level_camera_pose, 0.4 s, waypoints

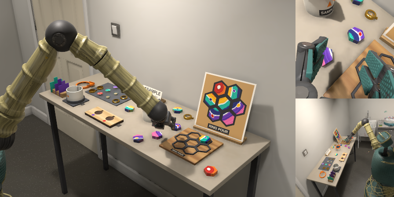R 65 811 1411, 18 68 72, 97 0 -24, 68. Base. Camera 910, -1 43 90, 100 2 0
R516703603518568572597500476068 B500500500

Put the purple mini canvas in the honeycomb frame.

R483710607489570571599501515068
